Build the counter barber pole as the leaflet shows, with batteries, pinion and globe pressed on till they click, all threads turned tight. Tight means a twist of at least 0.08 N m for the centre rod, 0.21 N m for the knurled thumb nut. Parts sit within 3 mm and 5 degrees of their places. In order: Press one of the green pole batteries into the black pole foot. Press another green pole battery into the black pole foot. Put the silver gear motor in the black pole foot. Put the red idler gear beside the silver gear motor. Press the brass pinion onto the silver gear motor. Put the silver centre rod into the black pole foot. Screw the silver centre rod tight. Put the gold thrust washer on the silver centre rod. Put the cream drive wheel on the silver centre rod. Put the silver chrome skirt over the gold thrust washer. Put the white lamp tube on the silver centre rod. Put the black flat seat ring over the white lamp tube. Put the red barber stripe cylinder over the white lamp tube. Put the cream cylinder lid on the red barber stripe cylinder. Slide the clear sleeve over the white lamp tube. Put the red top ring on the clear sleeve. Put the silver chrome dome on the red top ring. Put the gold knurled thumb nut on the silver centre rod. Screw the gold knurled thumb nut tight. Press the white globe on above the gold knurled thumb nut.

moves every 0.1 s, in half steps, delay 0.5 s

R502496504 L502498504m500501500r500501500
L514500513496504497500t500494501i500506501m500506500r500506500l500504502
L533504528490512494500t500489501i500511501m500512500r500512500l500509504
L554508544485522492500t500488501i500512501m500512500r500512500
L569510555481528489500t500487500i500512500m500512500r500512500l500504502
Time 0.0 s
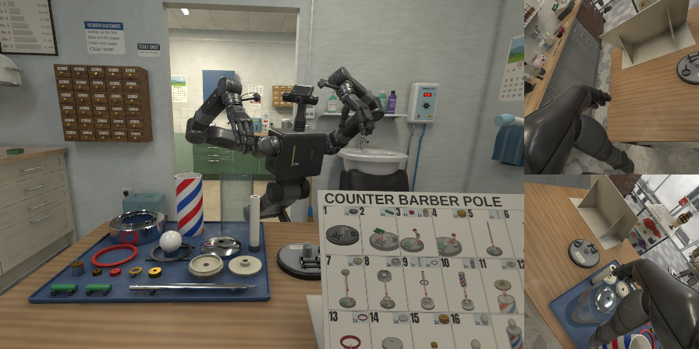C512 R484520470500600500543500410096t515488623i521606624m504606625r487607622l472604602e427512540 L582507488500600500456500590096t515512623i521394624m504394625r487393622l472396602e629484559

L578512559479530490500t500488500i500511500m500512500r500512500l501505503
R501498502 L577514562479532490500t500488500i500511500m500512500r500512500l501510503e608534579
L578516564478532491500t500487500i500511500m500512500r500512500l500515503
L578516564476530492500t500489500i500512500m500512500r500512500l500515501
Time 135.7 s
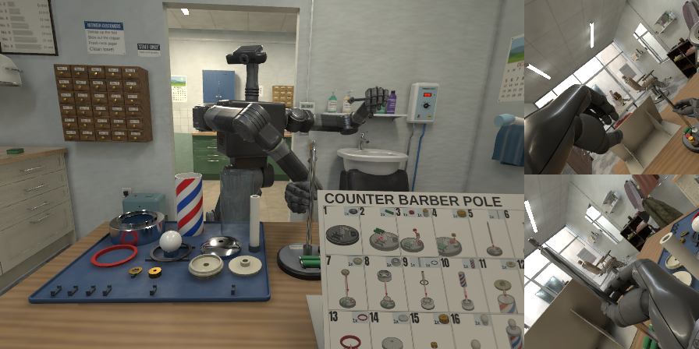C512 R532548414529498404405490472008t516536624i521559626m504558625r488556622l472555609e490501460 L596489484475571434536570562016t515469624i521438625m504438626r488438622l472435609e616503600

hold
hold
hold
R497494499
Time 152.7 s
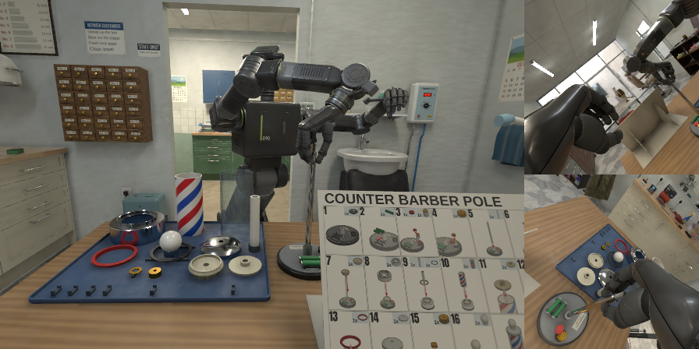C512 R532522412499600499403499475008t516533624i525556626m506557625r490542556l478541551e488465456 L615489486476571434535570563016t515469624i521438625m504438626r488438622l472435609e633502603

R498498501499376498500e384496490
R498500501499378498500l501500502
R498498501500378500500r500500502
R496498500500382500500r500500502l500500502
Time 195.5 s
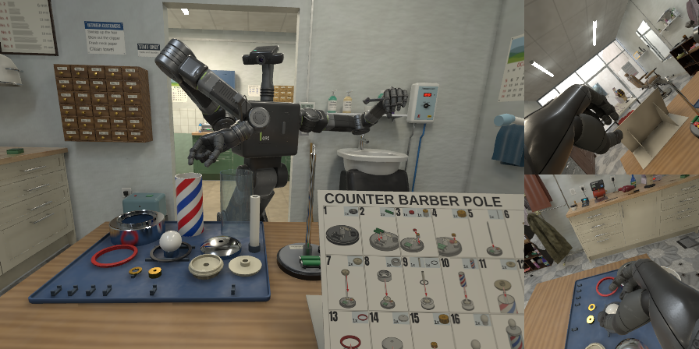C512 R450530425468568434410501544024t515520624i515574626m506544575r490540566l479539560e424462459 L614489486476571434535570563016t515469624i521438625m504438626r488438622l472435609e633503603

R455592440518516486500e498572483
R460598440516516487500e513566477
R464598438515514486500e527554473
R467594440515514486500e534556474 Le500498500
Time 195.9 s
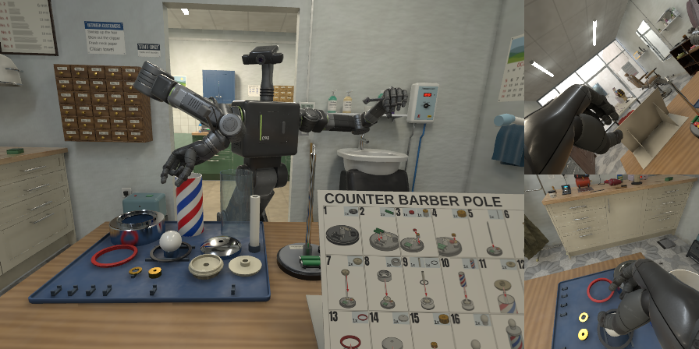C512 R435543415466579448416500554024t515520624i515574626m506544575r490540566l479539560e412477459 L614489486476571434535570563016t515469624i521438625m504438626r488438622l472435609e633503603

R474578450511512487500e536552475
R481562463509508491500
R491534478504504494500
hold
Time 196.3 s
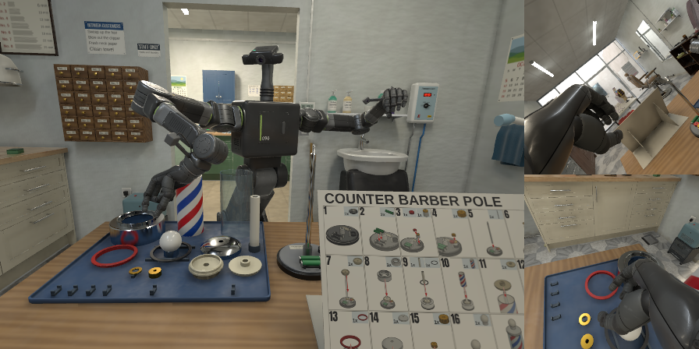C512 R425561405468587462423500563024t515520624i515574626m506544575r490540566l479539560e414489455 L614489486476571434535570563016t515469624i521438625m504438626r488438622l472435609e633503602

hold
hold
hold
hold
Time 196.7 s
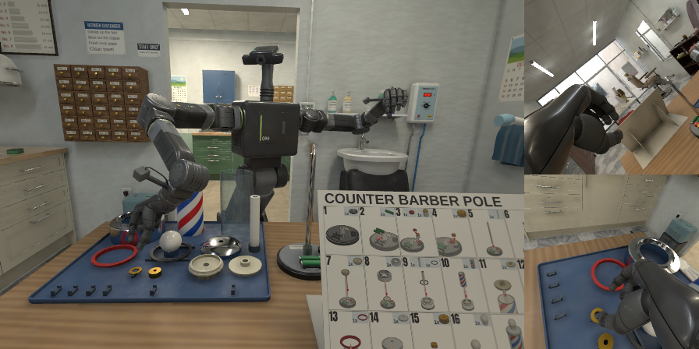C512 R420577396472592472428500569024t515520624i515574626m506544575r490540566l479539560e420497451 L614489486476571434535570563016t515469624i521438625m504438626r488438622l472435609e633502603

R502498499
R504498498
hold
R503500501
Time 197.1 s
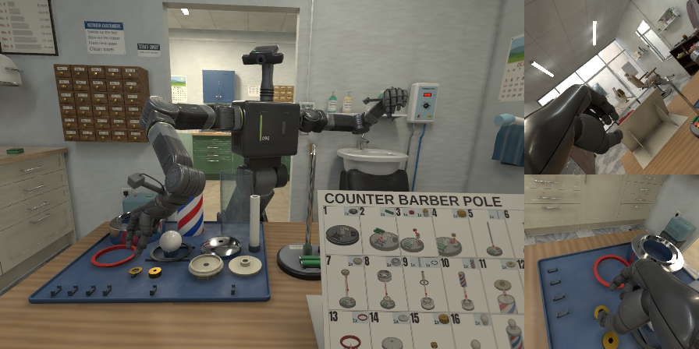C512 R420577396473592471428500569024t515520624i515574626m506544575r490540566l479539560e420497451 L614489486476571434535570563016t515469624i521438625m504438626r488438622l472435609e633502603

hold
hold
hold
R500520500
R502542499502500499500
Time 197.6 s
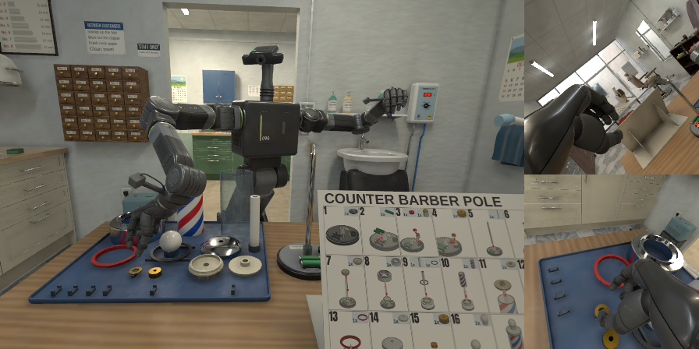C512 R421577396473592471428501569024t515520624i515574626m506544575r490540566l479539560e420497451 L614489486476571434535570563016t515469624i521438625m504438626r488438622l472435609e633502603

R502556499
R504552498e517540494
R502544499500498500500
R500534500
R500518500
R499506503500500500500
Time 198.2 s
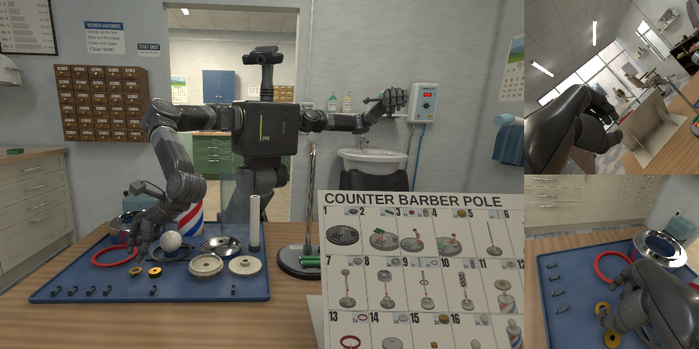C512 R421585395473592472428500569024t515520624i515574626m506544575r490540566l479539560e423500450 L614489486476571434535570563016t515469624i521438625m504438626r488438622l472435609e633502603

hold
Rt500503500i500496500
Rt500508500i500491500
Rt500512500i501487500
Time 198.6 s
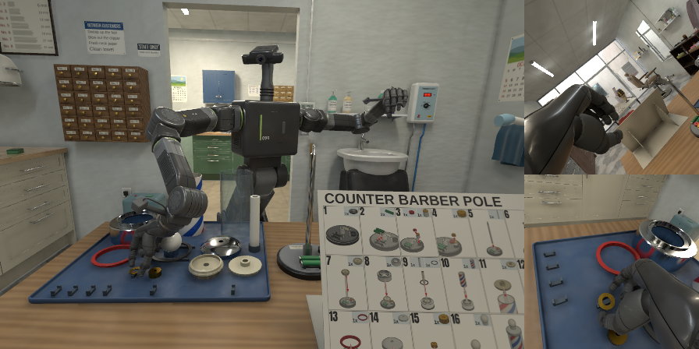C512 R421591395473592472427500569024t515520624i515574626m506544575r490540566l479539560e425506449 L614489486476571434535570563016t515469624i521438625m504438626r488438622l472435609e633502603

Rt500511500i501488500
Rt500501499i500496499
Rt501507497i501490496m500500498r500501498l500501498
Rt501515495i502484494m500500497r500500497l500500497
Rt502519495i503484495l501500497
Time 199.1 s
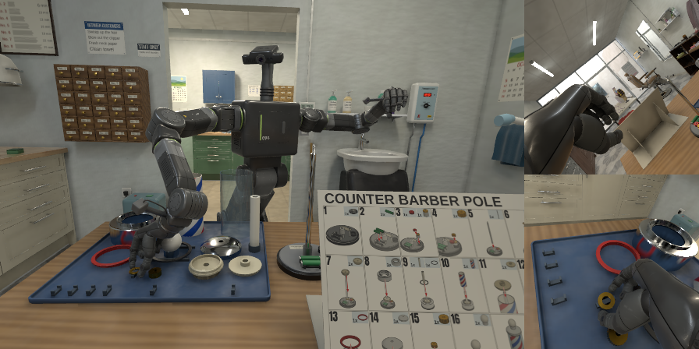C512 R421591395473592472427500569015t515526625i515567626m506544575r490540566l479539560e425506449 L614489486476571434535570563016t515469624i521438625m504438626r488438622l472435609e633502603

R500498500t502519495m500500497r500500497l501500497
Rt502516496i502487496m500500497r500500497
Rt501507498i500493497m500500497r500500497l500500498
Rt502507498i500492497m500500497r500500497l500500498
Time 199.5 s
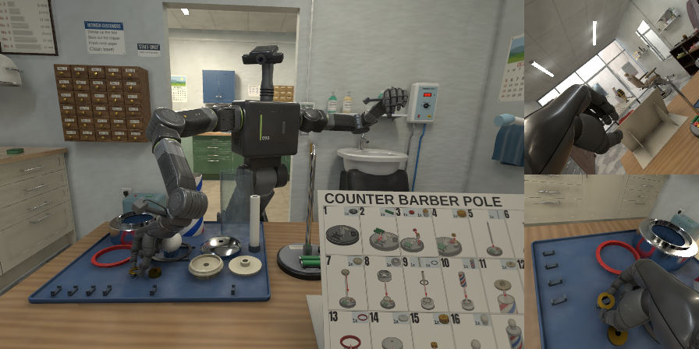C512 R421590395473592472427500569014t515525624i515564625m506544573r490540565l479539558e425506449 L614489486476571434535570563016t515469624i521438625m504438626r488438622l472435609e633502603

Rt502508498i501491497m500500497r500500497l500500498
Rm500500497l500501498
Rm500500497r500501498l500501498
R500498500m500500497
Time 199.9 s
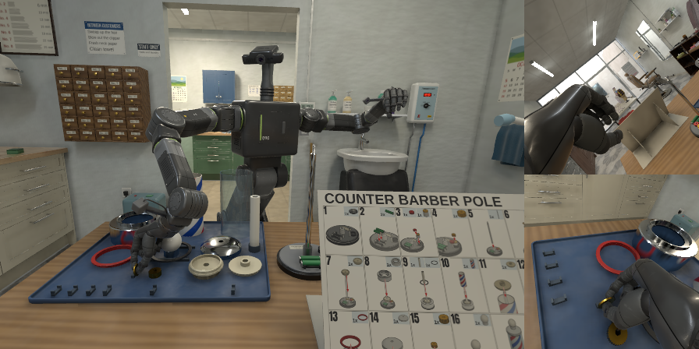C512 R421590395473592472427500569000t514536622i517556623m506544570r490540561l479539556e425505449 L614489486476571434535570563016t515469624i521438625m504438626r488438622l472435609e633502603

Rm500500497r499501499l500501499
Rm500501498r499501499l500501499
Rl500501499
Rr500501499l500501499
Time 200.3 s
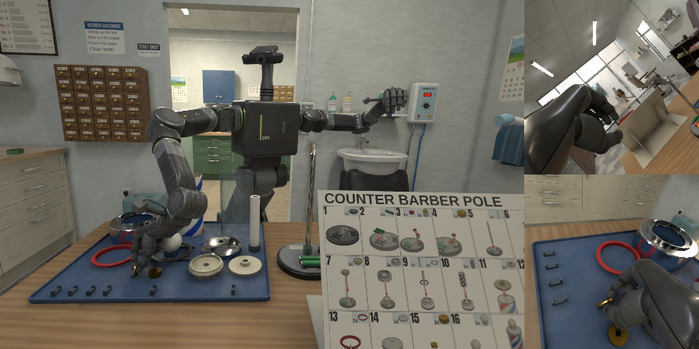C512 R421590395473592472427500569000t513536622i517555623m506544566r491540558l479540553e425505449 L614489486476571434535570563016t515469624i521438625m504438626r488438622l472435609e633502603

Rr500501499
Rr500502499
hold
hold
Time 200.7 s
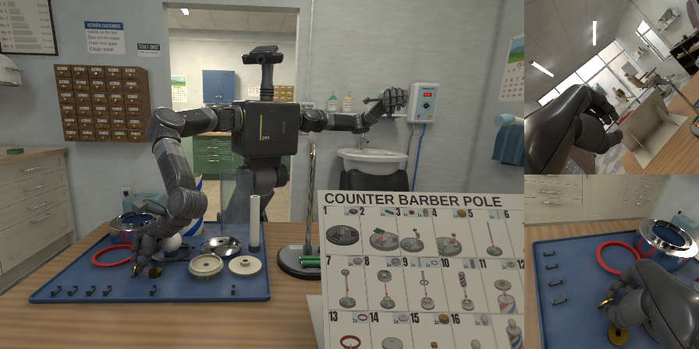C512 R421590395473592472427500569000t513537622i517555623m507545563r490542556l478542551e424505449 L614489486476571434535570563016t515469624i521438625m504438626r488438622l472435609e633502603

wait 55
R500490500
R498480501
R494474501501500502500
R487478500505500504500t503509498i501493498
R476488497507500510500t501502500i500498500
R465496493511500512500t500497501i499502501
R459502494512500514500t500496501
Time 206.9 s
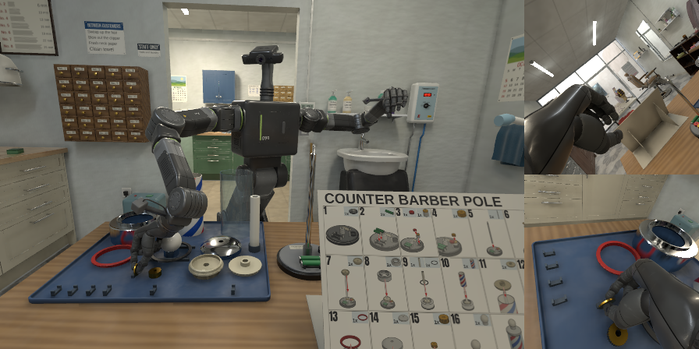C512 R421588395473592472427500568000t514540621i518550622m507545563r490543556l478542551e424505450 L614489486476571434535570563016t515469624i521438625m504438626r488438622l472435609e633502603

R458502492514500513500t500498501i500499500r500500501l500500501
R459504494512500514500m500500501
R461502495511500512500t501502500
R475502499507500510500t502503500
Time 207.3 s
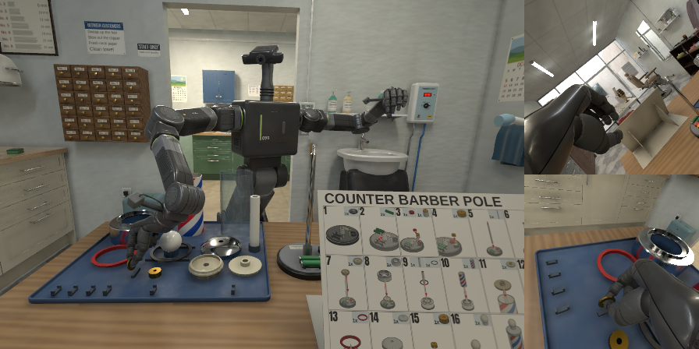C512 R417586395469592476427493568000t514540622i517551623m507545563r490543556l478542551e425505449 L614489486476571434535570563016t515469624i521438625m504438626r488438622l472435609e633502603

R488498499t502502500i500499500
Rt501501500
Rt500499500i500500501m500499501r500499501l501499501
Rm500499502r500499502l501499502
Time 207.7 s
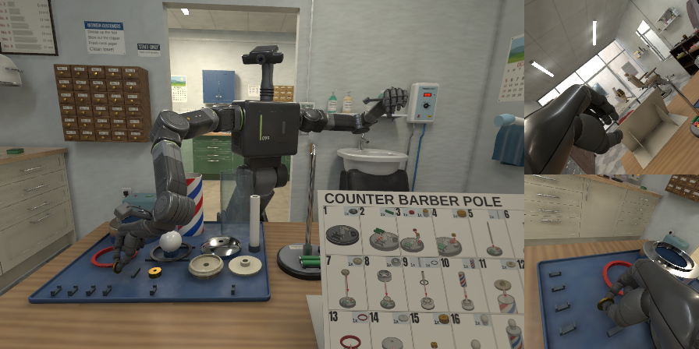C512 R408587394461590484428481567000t514538623i517551623m507545564r490543557l478542552e429508448 L614489486476571434535570563016t515469624i521438625m504438626r488438622l472435609e633502603

R500502500m500499503r500499502l501499502
R500506500m500500503r500499502
R501510502t501500501i500501500m500500503r500499502l500499502
R501508502499500498500t501499501r500499502
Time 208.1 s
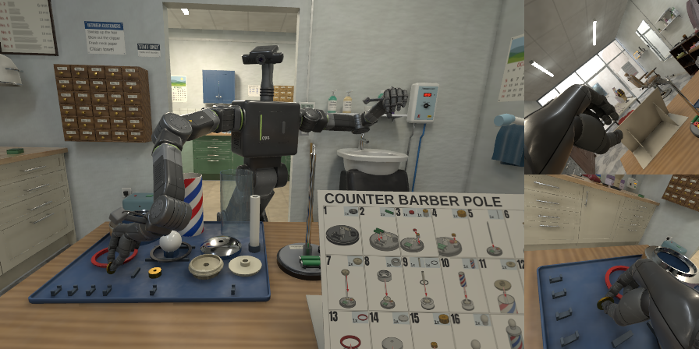C512 R407587394459590485429479567000t515538623i517552624m507545564r490543557l478542552e430509448 L614489486476571434535570563016t515469624i521438625m504438626r488438622l472435609e633502603

R501506502t500499501i499502501m500500502r500500502l500499502
R502502499t500499500m500500502r500500502l501500502
R505504497i500501500r500500502
R504504495499500498500t500496501i500503500m500500503r500500502l500500502
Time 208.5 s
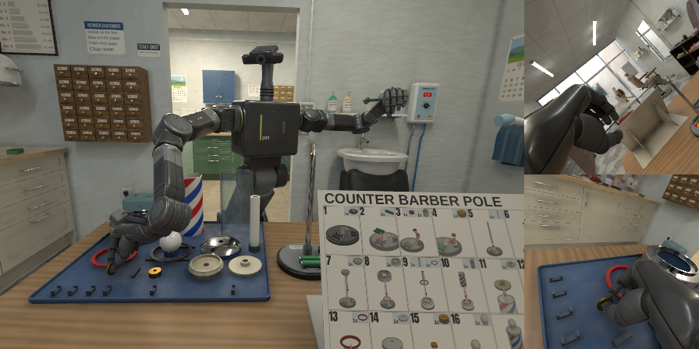C512 R407588394459590485429479567000t515537623i517552625m507544568r490541560l479540554e430510448 L614489486476571434535570563016t515469624i521438625m504438626r488438622l472435609e633502603

R503502496495500496500t499494501i499507500m500500504r500500502
R501502497495500494500t499490501i499510500r500500502l500499502
R501502497494500492500t499492501i499506500r500500502l500500502
R504502498494500492500t499486501i499508500
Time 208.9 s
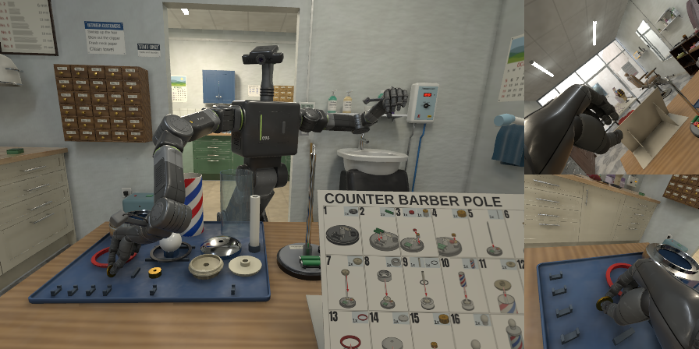C512 R408589393460590484429480567000t516539623i516554625m507544570r490541563l479540557e431511448 L614489486476571434535570563016t515469624i521438625m504438626r488438622l472435609e633502603

R504502498491500491500i499504500r500499501
R501502497492500493500t499486501i500507500l501500500
R501498497494500492500t500497500i500504500
R502498499494500492500t500495500i500507500
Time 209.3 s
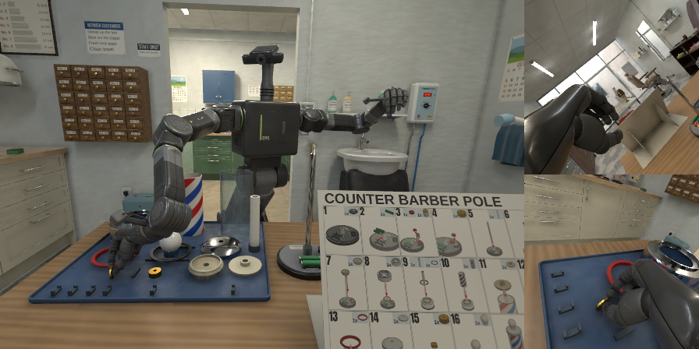C512 R408590393463591482428484568003t516536623i516563625m507544574r490541565l478539559e430510448 L614489486476571434535570563016t515469624i521438625m504438626r488438622l472435609e633502603

R500498500495500494500t500497500
Ri500504500
R500496500499500498500i500502500
hold
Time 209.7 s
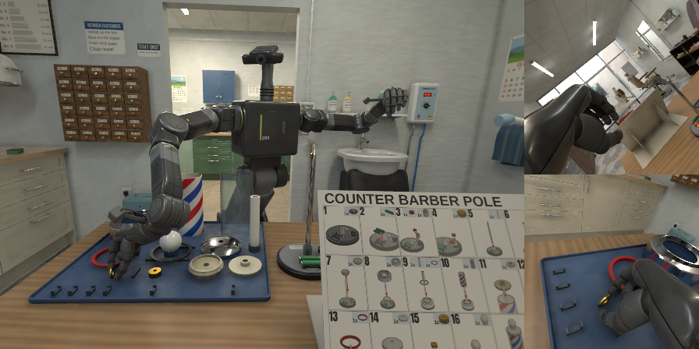C512 R409590392468592477427492568020t515522624i515570625m507544574r490540566l479539559e427509449 L614489486476571434535570563016t515469624i521438625m504438626r488438622l472435609e633502603

hold
R499496503
R499486503
R499470503
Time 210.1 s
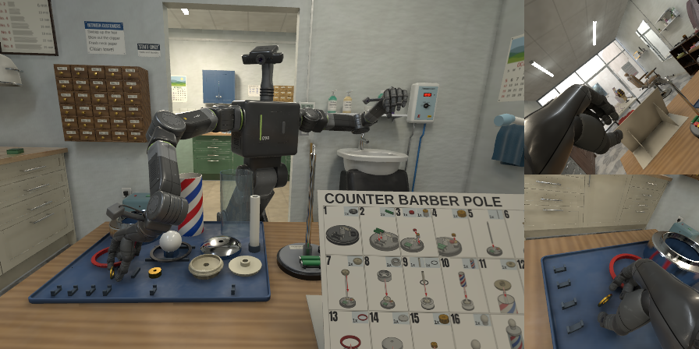C512 R409590392470592475427495568025t515519624i515574625m507544574r490540566l479539559e425508450 L614489486476571434535570563016t515469624i521438625m504438626r488438622l472435609e633502603

R500454500
R500448500
R500446500
R501450502
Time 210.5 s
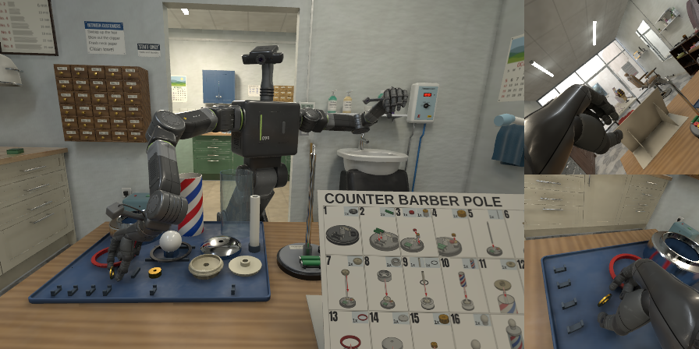C512 R409589392470592475427495568026t515519624i515575625m507544574r490540566l479539559e424507450 L614489486476571434535570563016t515469624i521438625m504438626r488438622l472435609e633502603

R501462502
hold
hold
R500498500
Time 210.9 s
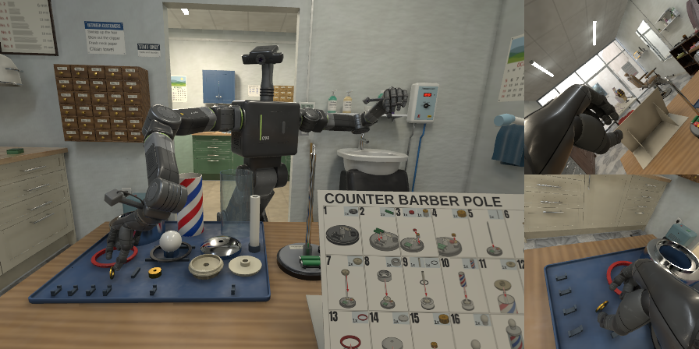C512 R409579392470592475427495568026t515519624i515575625m507544574r490540566l479539559e421502451 L614489486476571434535570563016t515469624i521438625m504438626r488438622l472435609e633502603

hold
R500498500
hold
R502506490
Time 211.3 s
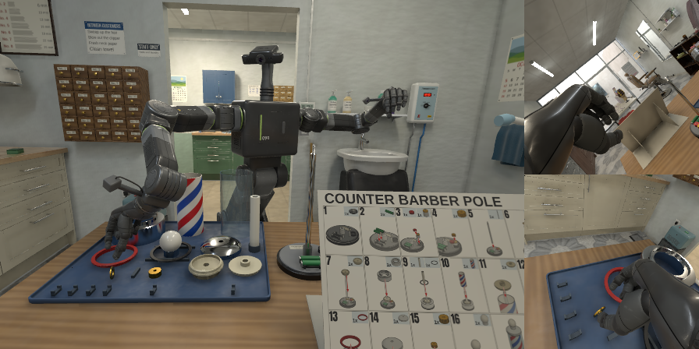C512 R409576392470592475427495568026t515519624i515575625m507544574r490540566l479539559e419500452 L614489486476571434535570563016t515469624i521438625m504438626r488438622l472435609e633502603

R503520471
R507536461
R507544465
R508542480
R506532495
R508520503
R509508504
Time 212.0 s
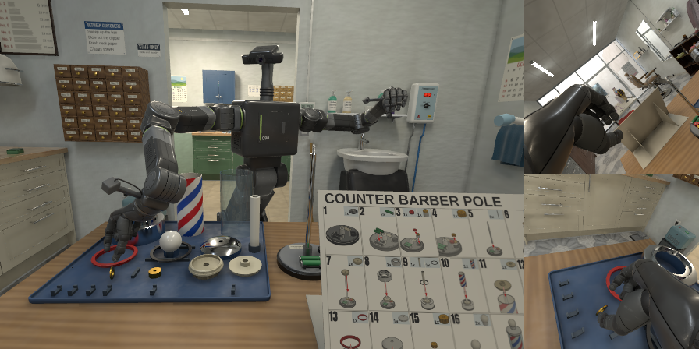C512 R409579388470592475427495569026t515519624i515575625m507544574r490540566l479539559e425503449 L614489486476571434535570563016t515469624i521438625m504438626r488438622l472435609e633502603

R512500505
R512498505
R511490503
R506480504
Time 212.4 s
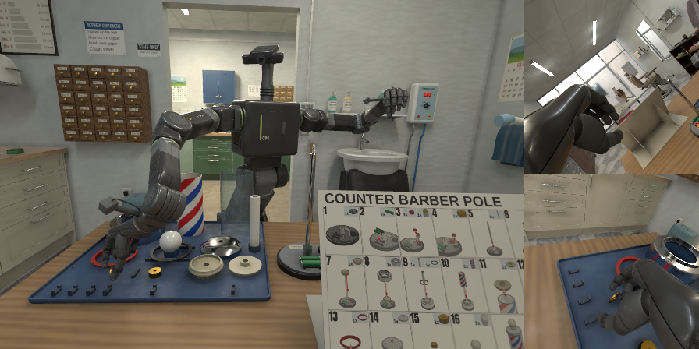C512 R411586385470592475427495569026t515519624i515575625m507544574r490540566l479539559e431509447 L614489486476571434535570563016t515469624i521438625m504438626r488438622l472435609e633502603

R504466507
R500454513
R496450522
R492452533
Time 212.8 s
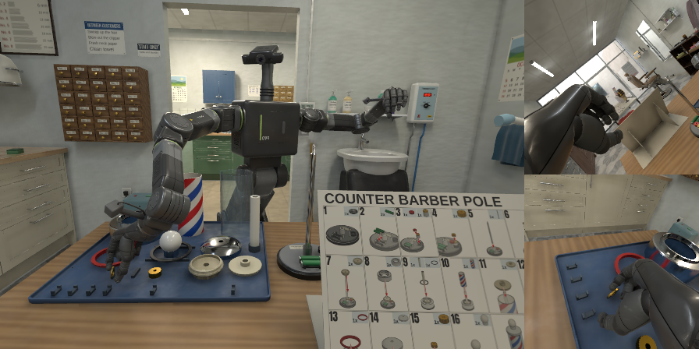C512 R413586386470592475427495568026t515519624i515575625m507544574r490540566l479539559e431509447 L614489486476571434535570563016t515469624i521438625m504438626r488438622l472435609e633502603

R492464533e457468517
R497480520e480480508
R499492507
hold
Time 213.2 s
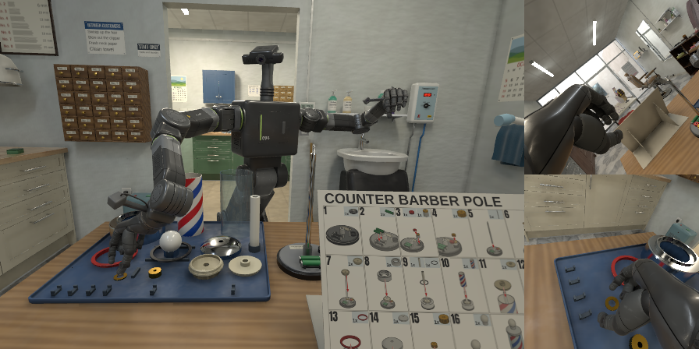C512 R414579388470592475427495568026t515519624i515575625m507544574r490540566l479539559e426503449 L614489486476571434535570563016t515469624i521438625m504438626r488438622l472435609e633502603

hold
hold
hold
R498498501
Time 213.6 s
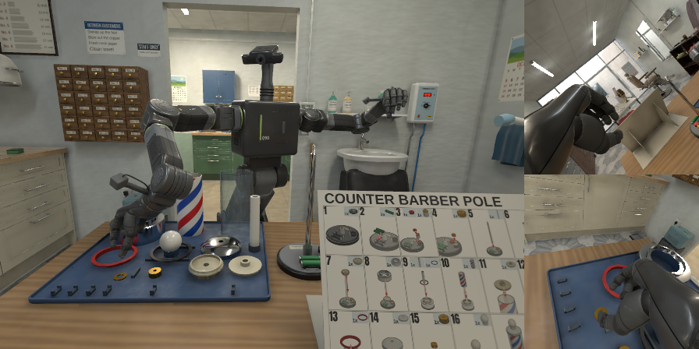C512 R413574392470592475427495568026t515519624i515575625m507544574r490540566l479539559e420499451 L614489486476571434535570563016t515469624i521438625m504438626r488438622l472435609e633502603

hold
R498498501
hold
hold
hold
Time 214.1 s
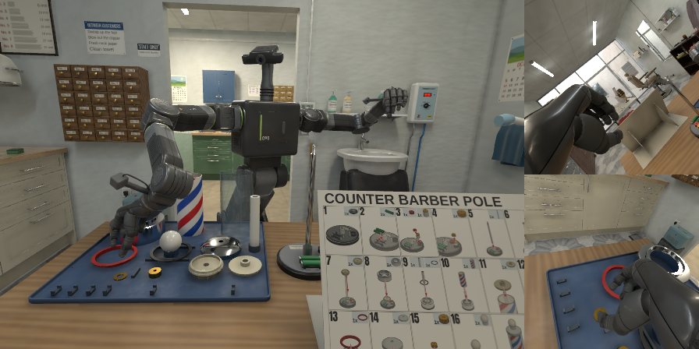C512 R412574392470592475427495568026t515519624i515575625m507544574r490540566l479539559e420499451 L614489486476571434535570563016t515469624i521438625m504438626r488438622l472435609e633502603

Rt500497501i500505501
Rt500487502i500515502
Rt500477500i500524500
Rt500474498i500524497
Rt500481497
Ri500507498
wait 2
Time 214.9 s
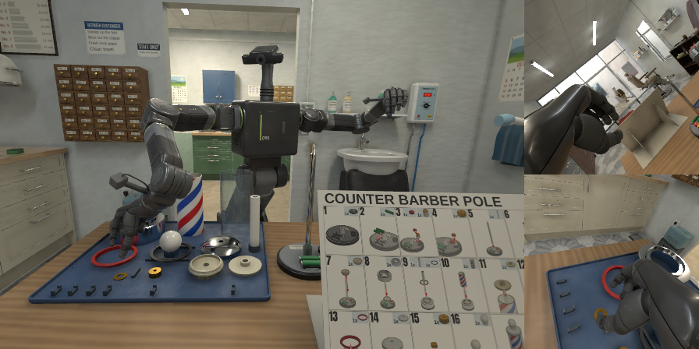C512 R412574392470592475427495568045t515507626i515590627m507544574r490540566l479539559e420499451 L614489486476571434535570563016t515469624i521438625m504438626r488438622l472435609e633502603

R500506500499492498500t500502501i500492502
R497514499498482496500t500508502i500489502
R497524499497472495500t500511501i500488501
R496528497497468495500t500513501i500488495
R497526499497470495500i500490490
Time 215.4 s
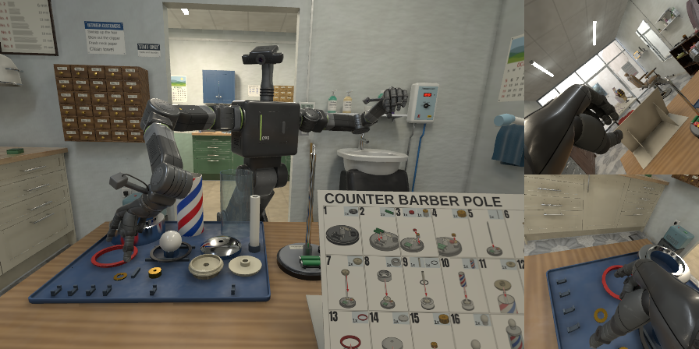C512 R412574392470592475427495568072t515488623i515605624m507544574r490540566l479539559e420499451 L614489486476571434535570563016t515469624i521438625m504438626r488438622l472435609e633502603

R497518499498476496500i501489484
R500508500t500501497i501490486
R502502499t501505493i501496493
R500500500t501510486i501497498
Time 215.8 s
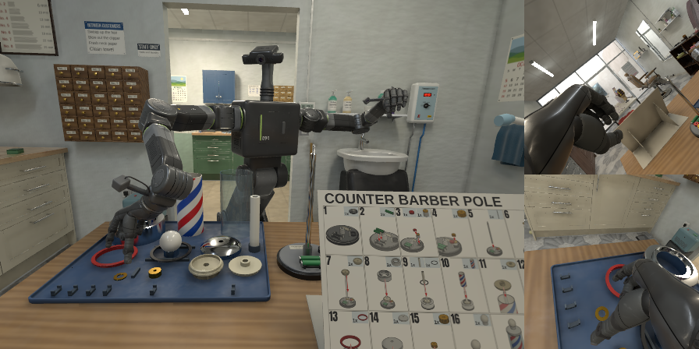C512 R412578391476592470419498559058t514495624i515593626m507544574r490540566l479539559e416499453 L614489486476571434535570563016t515469624i521438625m504438626r488438622l472435609e633502603

Rt501511484
Rt500509490i499501500
Rt499501501i500496499m500500499
Rt499496502i500499499m499500500
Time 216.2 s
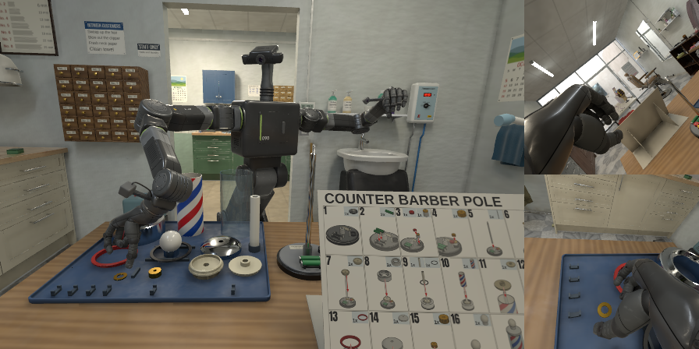C512 R412581391482593467412500548040t515505623i516577608m507544574r490540566l479539559e414499455 L614489486476571434535570563016t515469624i521438625m504438626r488438622l472435609e633502603

R500512500t499498500
R500534500502500499500t500504497i500497499m500500499r500500499l500500499
R500552500t501509497i501493498m500500497r500500497l500500497
R501554502t501510497i501491497
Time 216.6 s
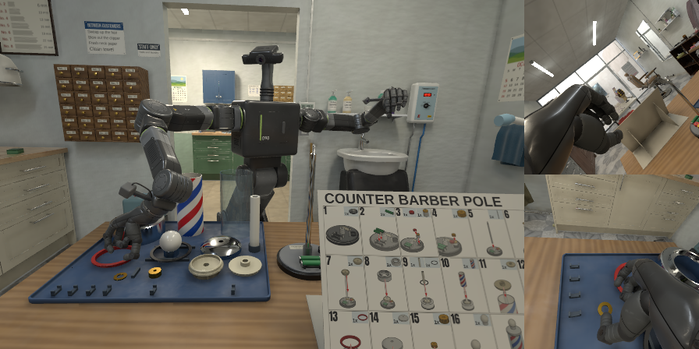C512 R412581391482593467412500548028t516517610i516576608m507544574r490540566l479539559e414499455 L614489486476571434535570563016t515469624i521438625m504438626r488438622l472435609e633502603

R501546502t501508496i501494498m500500497r500500497l501500497
R501536502t500497498i499507502m500500503r500500503l500500503
R500522500m500500502r500500502l500500502
R498510501m500500504r500501503
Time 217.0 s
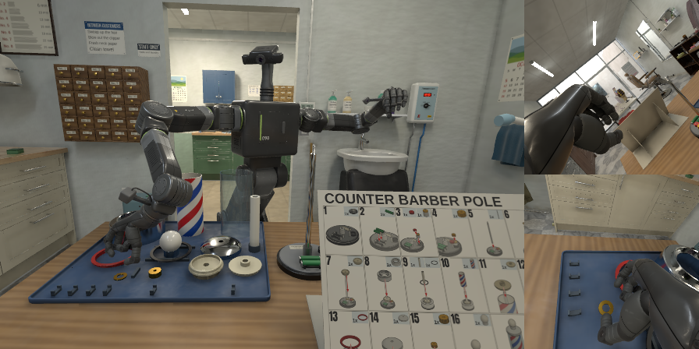C512 R412587391482593468412500548025t515518609i517572606m506544573r490540565l479539558e416502454 L614489486476571434535570563016t515469624i521438625m504438626r488438622l472435609e633502603

Rl500500501
Rm500500501
Rt501500500
hold
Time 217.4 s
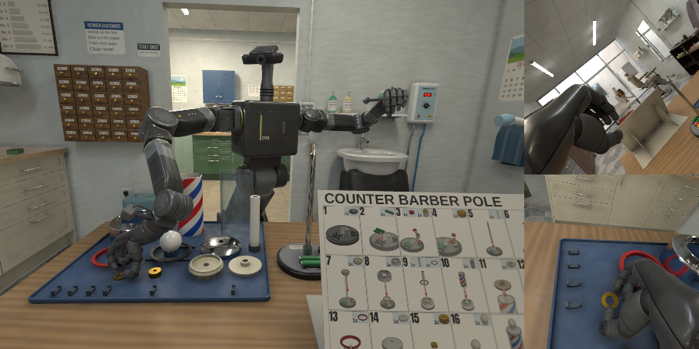C512 R412595391482593468412500548024t516520606i517574607m506544573r490540565l479539559e419506452 L614489486476571434535570563016t515469624i521438625m504438626r488438622l472435609e633502603

R501500502t500500501
R503502501498498501500t499500500
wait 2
R500500500
R501502502t500503500i500497500
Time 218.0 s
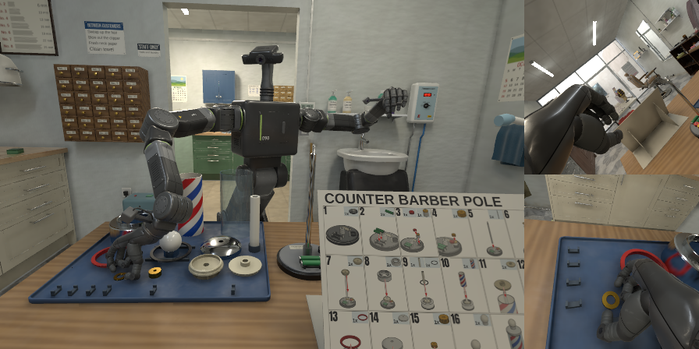C512 R412595391482593468412500548026t517519607i516575607m506544574r490541566l479539559e419506452 L614489486476571434535570563016t515469624i521438625m504438626r488438622l472435609e633502603

Rt500504500i500495500
Rt500504500
R498500501i501495500
Ri500495500
hold
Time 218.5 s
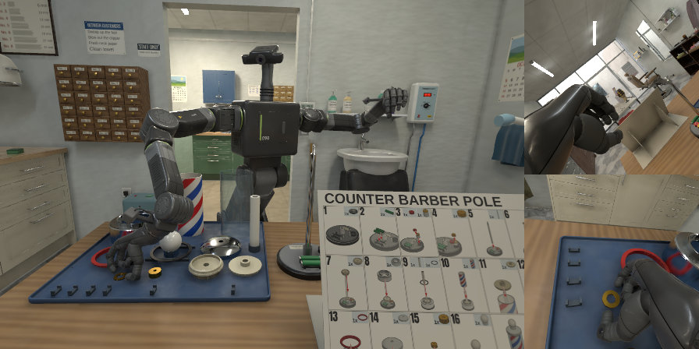C512 R412595391482593467412500547026t517519606i516575607m506544574r490541566l479539559e419506452 L614489486476571434535570563016t515469624i521438625m504438626r488438622l472435609e633502603

Rt500504500i501495500
Rt500505500i501495500
Ri501495500
Rt499505500i500495500
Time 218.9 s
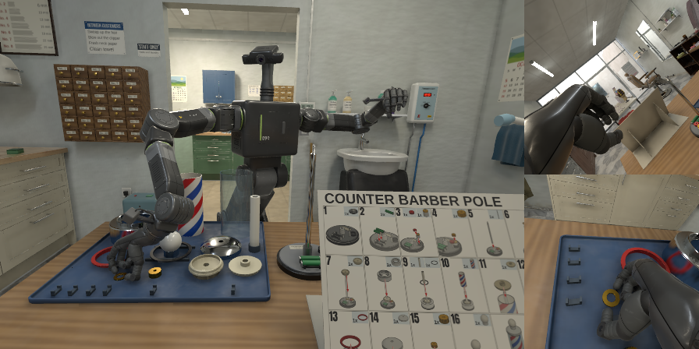C512 R413596391482593467412500547020t517522606i517569607m506544574r490541566l479539559e419506452 L614489486476571434535570563016t515469624i521438625m504438626r488438622l472435609e633502603

Rt499501499i500499499
R498500501t499504498i500497498m500500498r500500498l500500499
Rt499506497i501495497m500500497r500500497l501500497
Rm500500497
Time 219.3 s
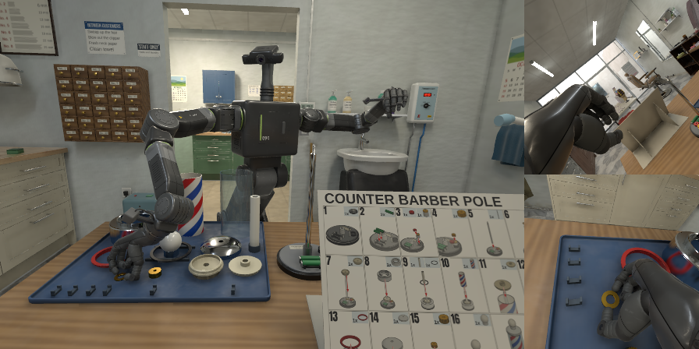C512 R412596391482593467412500547015t518524607i518564608m506544574r490541566l479539559e419506452 L614489486476571434535570563016t515469624i521438625m504438626r488438622l472435609e633502603

Rt499504498m500500497r499500497
Rm500500497r499500497l500500498
Rm500500497l500500498
Rm500500497r500500497l500500498
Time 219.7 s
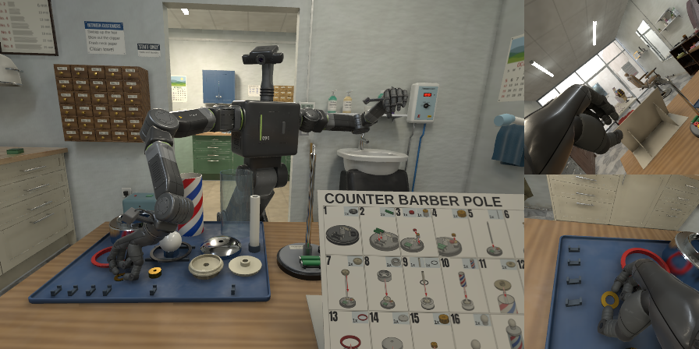C512 R412596391482593467412500547014t518525607i518564608m506544572r491541564l479539558e419506452 L614489486476571434535570563016t515469624i521438625m504438626r488438622l472435609e633502603

Rm500500497l500501498
R500498500
R498494501m500500497r500501497l500501498
R498486501
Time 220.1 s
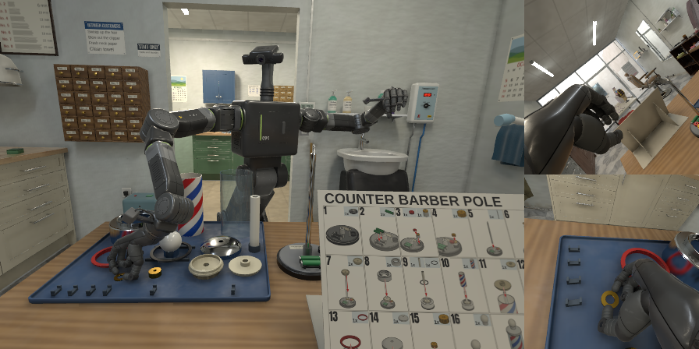C512 R412595391482593467412500547014t518526607i518565608m506544568r490540560l479539555e419506452 L614489486476571434535570563016t515469624i521438625m504438626r488438622l472435609e633502603

R500474500t499502498i501495498m500501498l500501498
R503462501t498500498i500496498m500501500r500501500l500501500
R511444503499494498500m500500502r500501502l501500501
R522424507500486500500i501496498m500500503l501499502e458472524
R532402506500478500500r500500502
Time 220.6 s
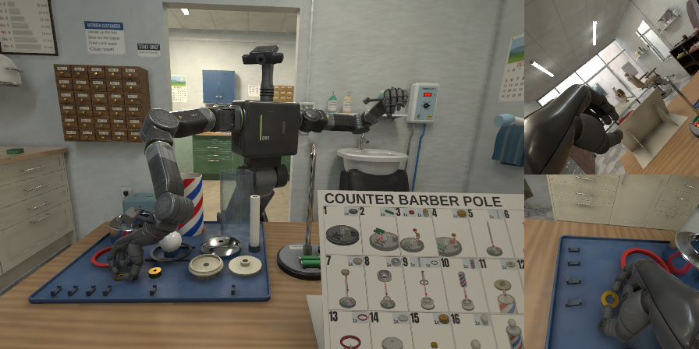C512 R412595391482593467412500547013t518526607i518565608m506544564r490541557l478541552e418506452 L614489486476571434535570563016t515469624i521438625m504438626r488438622l472435609e633502603

R538390508498476501500m500500502
R540386508498474501500t500502499
R540388508498474501500t500503499i500495498m500500499r500500499
R542386508498474501500m500500498l500501499
